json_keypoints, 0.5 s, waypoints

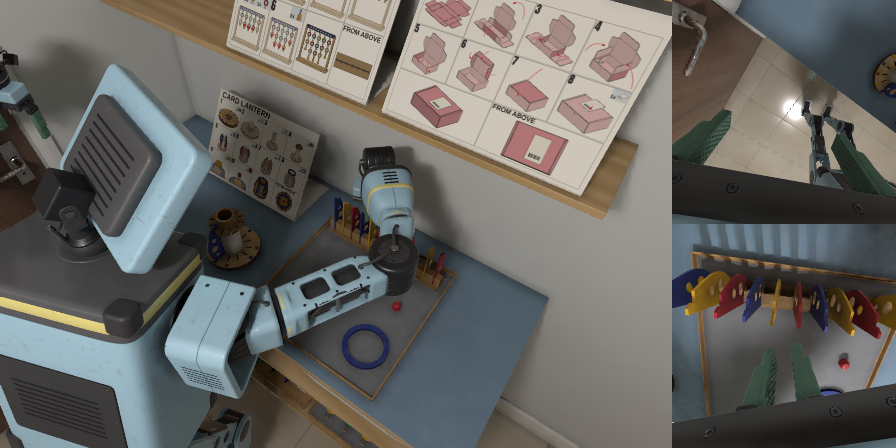R 553 -419 195, 0 1 -100, -1 -100 -1, 18. L 377 414 463, 0 1 -100, 0 -100 -1, 110. Base. Camera -287 -538 1157, 63 17 -76, 26 -97 0
{"right": {"points": [552.5, -420.0, 315.5, 553.3, -399.9, 195.7, 552.9, -437.5, 195.3]}, "left": {"points": [377.2, 412.6, 582.8, 377.2, 348.9, 462.2, 376.8, 478.9, 463.5]}, "base": [0.0, 0.0, 0.000]}

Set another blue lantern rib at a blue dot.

{"right": {"points": [568.5, -473.8, 299.0, 575.2, -456.0, 179.0, 561.7, -491.1, 179.0]}, "left": {"points": [377.3, 412.7, 583.0, 377.3, 348.9, 462.3, 376.9, 478.9, 463.7]}, "base": [-0.1, -0.1, 0.000]}
